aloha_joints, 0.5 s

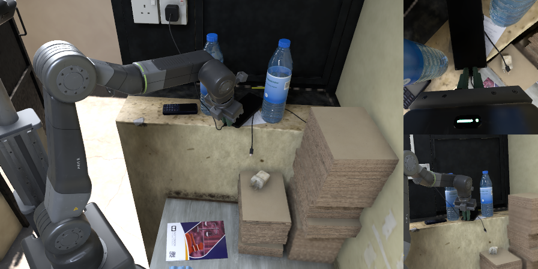R joints -88 24 74 13 61 -14, 100 554 395, -18 38 -91, 98 17 -13, 10. Torso joints 473. Camera 680 -18 1013, -60 48 -64, 63 78 -1
[-1.531, 0.412, 1.286, 0.226, 1.069, -0.252, 0.09, 0.473]

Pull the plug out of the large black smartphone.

[-1.489, 0.475, 1.214, 0.311, 1.206, -0.546, 0.00, 0.471]
